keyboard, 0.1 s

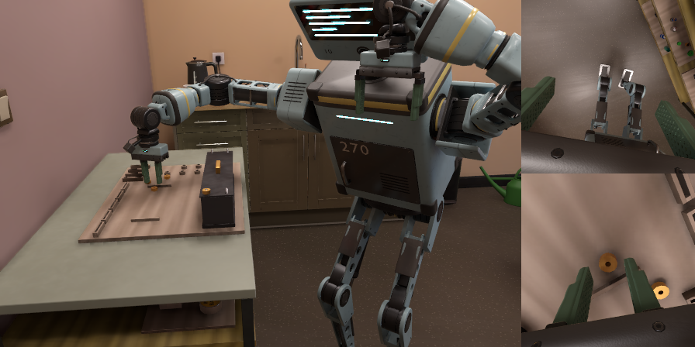R -371 493 1319, 0 100 0, -96 0 28, 36. L 259 192 888, 0 100 0, -78 0 63, 110. Base. Camera 546, -1 34 94, 100 3 0

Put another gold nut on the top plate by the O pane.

R> f3 w1 q4
